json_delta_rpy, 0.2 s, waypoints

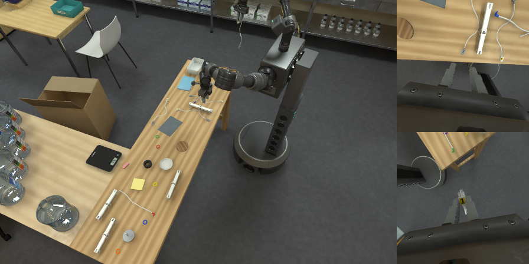R 531 -332 370, 2 17 -99, 99 -15 0, 16. L 383 445 237, 0 0 -100, 0 -100 0, 34. Base. Camera -255 1467 1563, 33 -47 -82, -85 -53 -4

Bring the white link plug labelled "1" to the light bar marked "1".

{"right": {"position": {"x": -0.8, "y": 1.0, "z": 0.8}, "rotation": {"roll": -0.1, "pitch": -0.1, "yaw": 0.0}, "grip": 0.00}, "left": {"position": {"x": -1.3, "y": 0.4, "z": 0.3}, "rotation": {"roll": 0.0, "pitch": -0.2, "yaw": 0.0}}, "base": {"forward": 14.3, "left": -0.5, "turn_left": -4.3}}
